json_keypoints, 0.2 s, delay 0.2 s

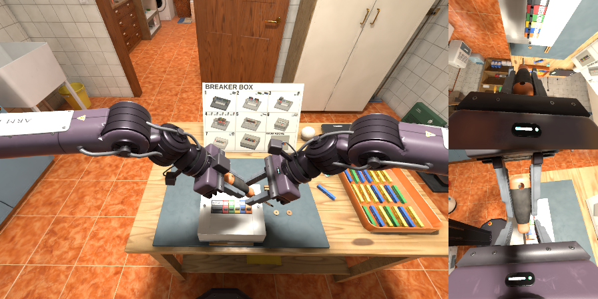R 382 -64 217, 1 67 -74, 100 -1 0, 46. L 383 -33 239, -1 -71 -71, 100 -1 0, 33. Base. Camera 135 1 650, 67 1 -74, 1 -100 0
{"right": {"points": [380.5, -144.1, 305.6, 348.4, -63.4, 216.5, 414.7, -63.9, 216.8]}, "left": {"points": [383.9, 51.8, 324.2, 408.9, -33.4, 239.3, 356.3, -32.8, 239.4]}, "base": [0.0, 0.0, 0.000]}

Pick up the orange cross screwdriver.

{"right": {"points": [379.6, -184.8, 328.6, 347.4, -101.7, 241.7, 413.7, -102.2, 241.9]}, "left": {"points": [384.2, 54.3, 326.9, 393.0, -28.2, 239.6, 372.5, -28.5, 240.3]}, "base": [0.1, 0.0, 0.000]}
